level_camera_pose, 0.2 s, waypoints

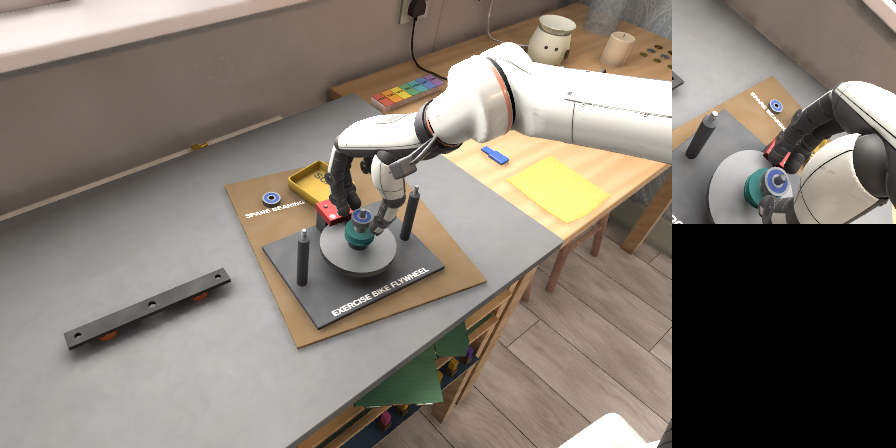R 78 522 555, 0 100 0, -68 0 74, 37, tips 21 36 177, 34 94 178, 9 94 178, -14 57 93, -31 55 85. Base. Camera 641, 5 70 71, 100 -7 0
R519631389500600500432500574037t500500500i500500500m500500500r500500500l500500500 B500500500

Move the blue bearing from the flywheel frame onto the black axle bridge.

R520631389500600500433500574011t500508500i500490500m500490500r500500499l501500499 B500501500
